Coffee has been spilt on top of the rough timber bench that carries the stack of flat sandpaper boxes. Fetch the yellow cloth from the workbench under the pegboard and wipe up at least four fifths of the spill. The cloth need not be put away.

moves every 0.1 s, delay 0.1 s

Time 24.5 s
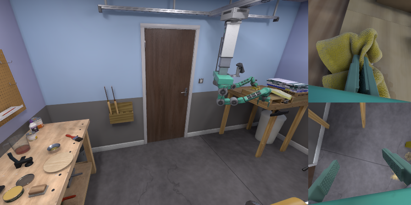C523 R871691668531592526566499425104e776682682 L972687851566574514521499402006e842669825

Re499500500 L471495552500496501500e486506520
L468492556501494501500
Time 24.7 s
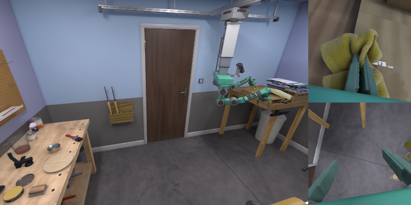C523 R871691669531592526566499425104e776682682 L967685861565574515523499403006e839671829

L467490557501492501500
L468487555500492500500
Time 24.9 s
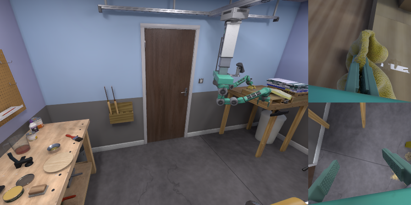C523 R870691669531592526566499425104e776682682 L958683875564574520530500404006e836672833

L469489554500491500500
L470500552500491501500
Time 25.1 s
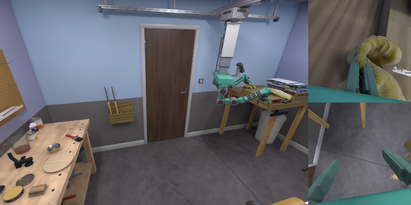C523 R870691669531592526566499425104e776682682 L952681886563574523535500406006e834673837

L473510547500491500500
L480527535500491500500
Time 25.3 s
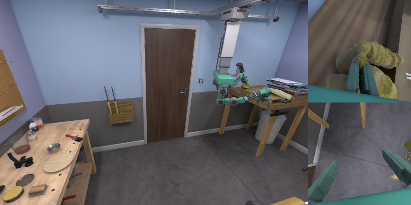C523 R871691669531592526566499425104e776682682 L948683893562575526539500408005e831675840

L487538522500491500500
L494545510500491500500
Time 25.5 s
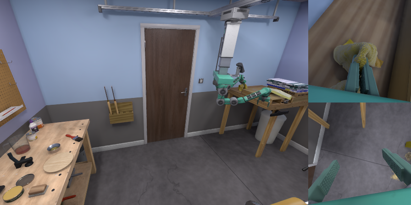C523 R870692669530592526566499425104e776682682 L945690898560575529544500410005e829679840

L497545504500491500500
L499538501500492500500
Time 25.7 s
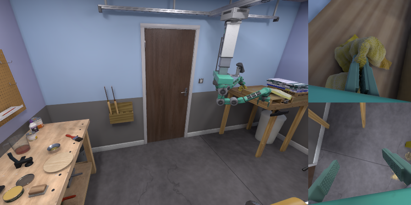C523 R870691668530592526566499425104e776682682 L945699899558575532549499413005e828684839

L500526500501494500500
L500513500
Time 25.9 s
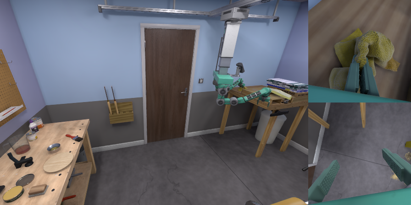C523 R870691668530592526566499425104e776682682 L945705899557574535553500415005e827686838

hold
hold
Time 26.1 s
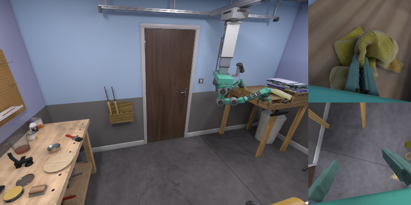C523 R870691669530592526566499425104e776682682 L945706899557574536553500415005e827687838

L500501501
hold
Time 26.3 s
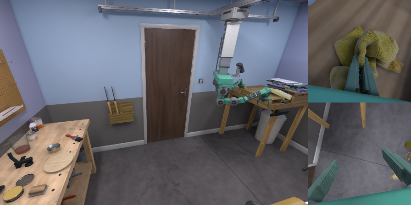C523 R871691669531592526566499425104e776682682 L945706899557574536553500415005e827687838

L500500501500499500540
L500497500500499500540
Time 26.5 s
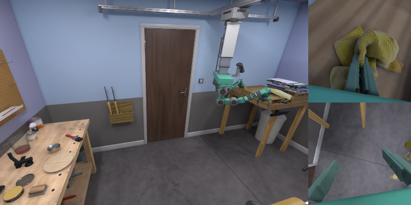C523 R870692669531592526566499425104e776682682 L945706899557574536554500416006e827687838

L500495500500499500540
L500495500500500500540
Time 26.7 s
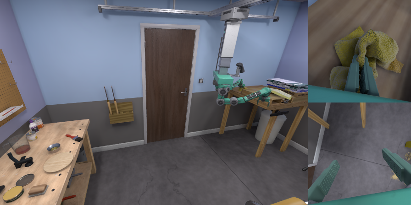C523 R871691669531592526566499425104e776682682 L945705899556574536554500416011e827687838

L500495500500500500540
L499495500500500500540
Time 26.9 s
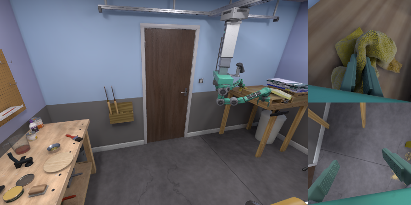C523 R870692669531592526566499425104e776682682 L945704899556574536554500416022e827686838

L499494500500500500540
L499495499500500500540
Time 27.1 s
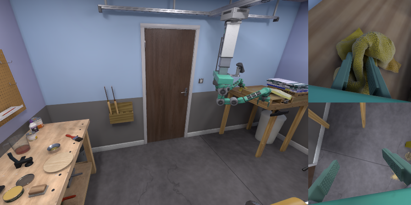C523 R870691669531592526566499425104e776682682 L944703899556574536554500416044e827686838

L499495499500500500540
L499494498500500500540
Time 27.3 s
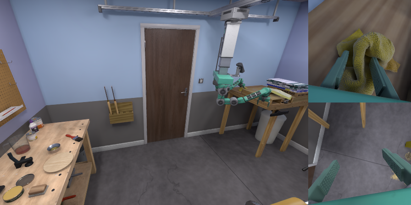C523 R870691668531592526566499425104e776682682 L944702899556574536554500416062e827686838

L497489498500500500540
L493481496500500500537
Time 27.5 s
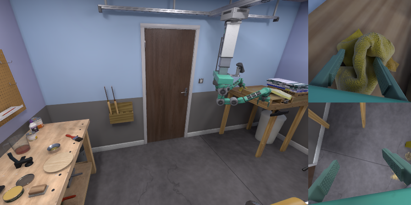C523 R870691668531592526566499425104e776682682 L943700898556574536554500416080e827685838

L489470493
L485461490
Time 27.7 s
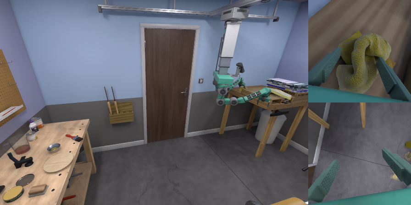C523 R870692668530592526566499425104e776682682 L941693897557574536554500416098e827685837

L483454489
L481451488
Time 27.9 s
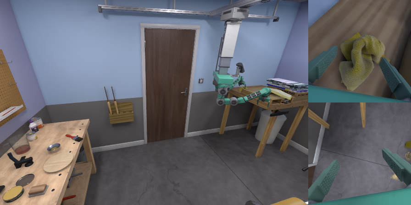C523 R870691668530592526566499425104e776682682 L938686895557574536554500416104e826683837

L482452488
L483456489
